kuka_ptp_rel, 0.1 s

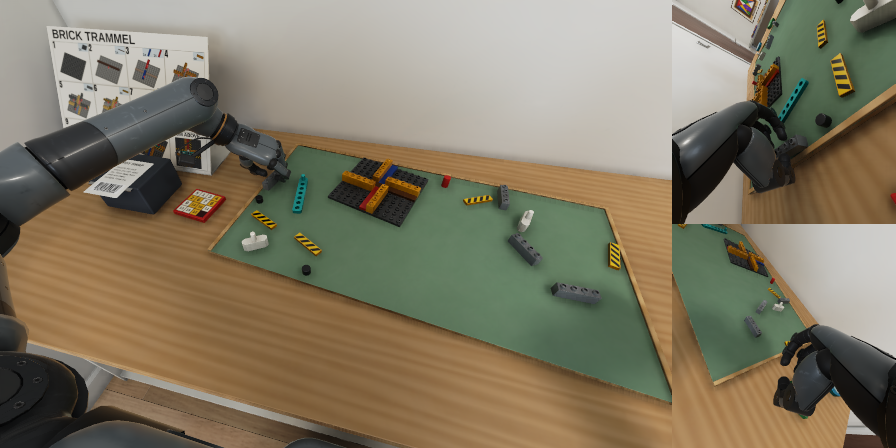R joints -21 57 50 129 90 -92 -12, 382 -453 122, 1 0 -100, 90 44 1, 7, tips 17 30 108, 25 63 109, 6 44 75, -13 40 66. L joints 47 75 -42 91 116 -60 -78, 630 299 25, 36 -4 -93, -5 100 -6, 10, tips 17 -28 107, 26 -65 109, 6 -44 74, -13 -40 66. Torso joints 501. Base. Camera 127 19 456, 66 16 -73, 24 -97 0

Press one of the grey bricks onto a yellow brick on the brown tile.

R: GRIP(6.4)
L: PTP_REL {A1 -0.01, A2 0.04, A3 0.01, A4 0.06, A5 0.00, A6 0.02, A7 0.03}
L: GRIP(9.8)
L: SET_thumb({thumb_x 0.5, thumb_y -1.1, thumb_z 0.0})
L: SET_index({index_x 0.1, index_y 1.0, index_z 0.0})
